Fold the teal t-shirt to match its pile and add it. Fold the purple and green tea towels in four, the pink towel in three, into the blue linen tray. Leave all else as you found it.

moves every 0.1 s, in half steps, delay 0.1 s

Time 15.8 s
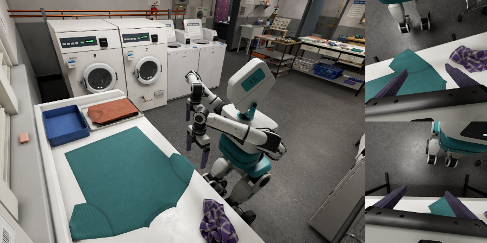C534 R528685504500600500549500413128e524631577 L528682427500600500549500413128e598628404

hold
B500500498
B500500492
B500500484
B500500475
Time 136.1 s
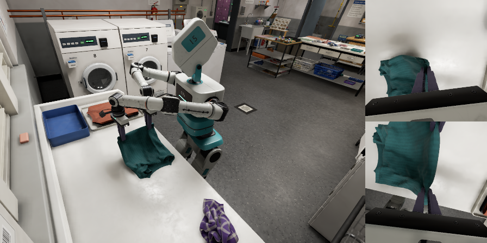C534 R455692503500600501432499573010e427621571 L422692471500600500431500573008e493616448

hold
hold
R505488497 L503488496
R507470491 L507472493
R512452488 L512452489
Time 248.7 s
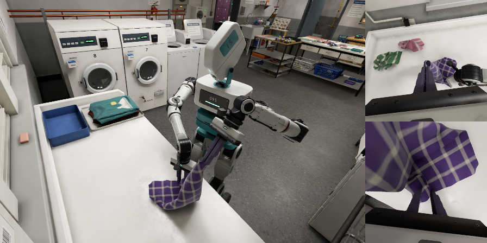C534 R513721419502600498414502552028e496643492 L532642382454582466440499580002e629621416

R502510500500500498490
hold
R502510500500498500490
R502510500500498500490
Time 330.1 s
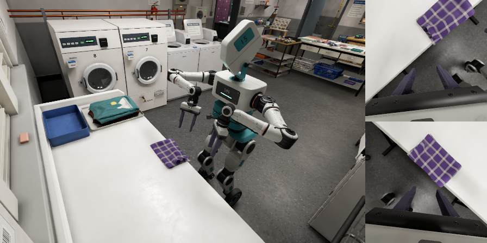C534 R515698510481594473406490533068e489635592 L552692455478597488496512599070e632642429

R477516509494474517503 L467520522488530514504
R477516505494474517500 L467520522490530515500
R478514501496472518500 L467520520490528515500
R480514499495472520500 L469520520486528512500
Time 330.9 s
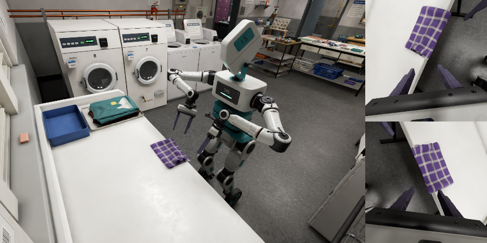C534 R505705512469585457407463495078e488640605 L538701464454587482533535588077e628648430

R481522493501476524503 L470528516479526509504e481514505
R481524493501476524500 L470530516479526509500e483520506
R481528493501476522500 L470532514478524511500e485520506
R479528493499476522500 L468532514478524511500e487518504
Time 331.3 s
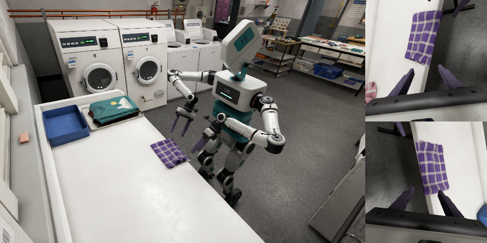C534 R501709510463579451417448479081e488641607 L531708468445581478546551573081e623652431

R481528491499476524503 L468534512479526509503e489524507
R481530491501476524500 L470536512479526509500e491526507
R481530489501478522500 L472536512481524509500
R483524492499482518500 L477528509483520508500
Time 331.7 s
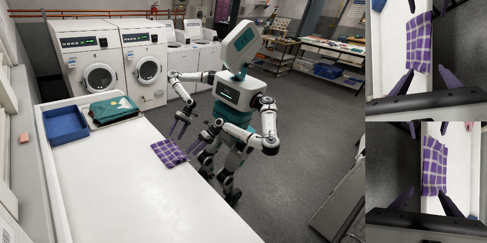C534 R497716508459572443433434465084e488645608 L524715470435572477553565554084e620657433

R489518494500486512500 L483520506487514506500
R494508497499492506500 L492512503
R498504500 L498504502500502500500
hold
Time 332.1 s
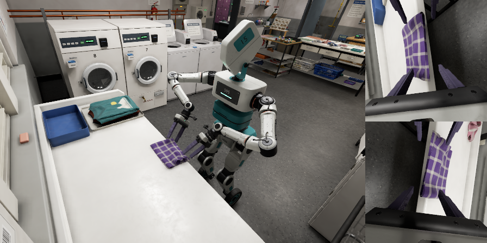C534 R494720507458568439444428458084e489647610 L520720472429567478556572541084e619660434

hold
R498504498 L499504496
R495508495 L495508495
R491510491 L489512492
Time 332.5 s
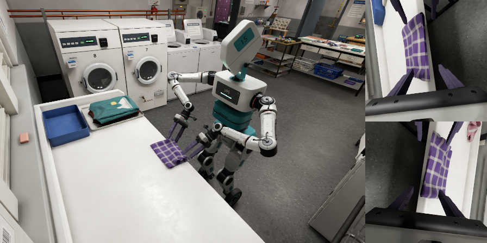C534 R494720507458567439444428459084e489648610 L520720472429567478556572541084e619660434

R488512488 L485512492
R486510488 L485510490
R488506488 L485508490
R486502488500502500500 L483504490
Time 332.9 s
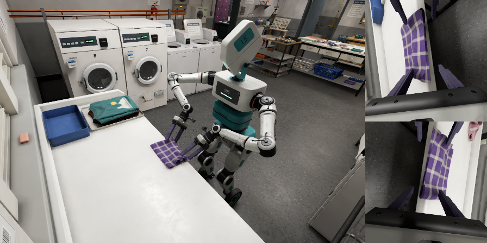C534 R491723504459567439444428459084e489649608 L517723470430568478556572541084e618661434

R484500488 L483500490
R482496487e500490488 L484496488
R484492488 L484492488500500502497
R489488492 L489488492
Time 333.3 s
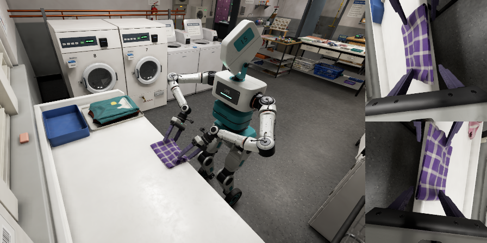C534 R488723502458567439444428459084e488648606 L513723467430568478556572541084e617661434

R496486497500500500494 L497484495
R500480500 L500478498500500500497
R502476500500500500487 L502476500500500500490
R502478500 L502478502
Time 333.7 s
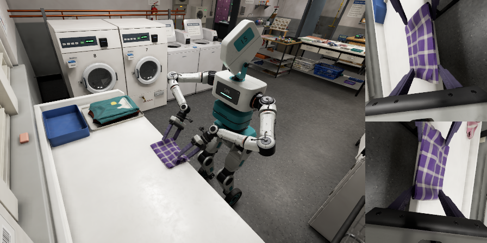C534 R486720501458567439444428459084e488646606 L512719466429567478555572541078e617659434

R502484502500500500460 L502482502498500500469
R503490505500500500469 L504492503
R502488502 L502490502
L505500505
